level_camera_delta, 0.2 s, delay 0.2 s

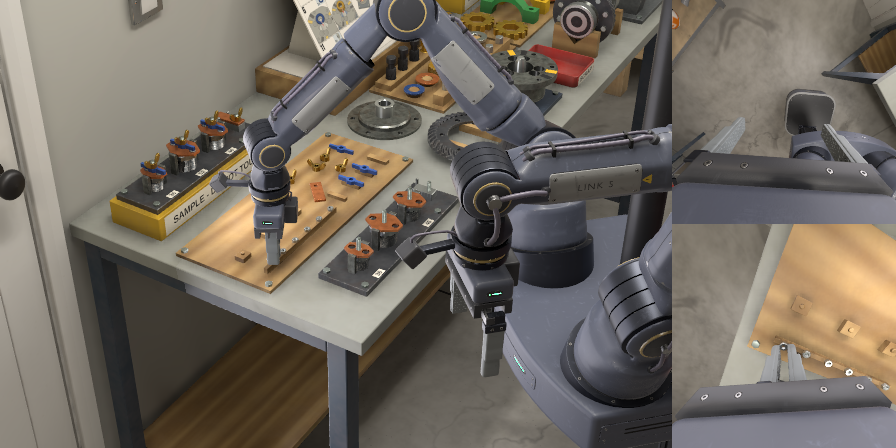R -126 1169 1565, 0 100 0, 5 0 100, 10. L 156 901 1040, 0 100 0, -21 0 98, 110. Base. Camera 1210, -1 58 82, 100 1 0

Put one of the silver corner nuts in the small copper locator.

R539442498500500500490 L500500500500500500500 B500500500
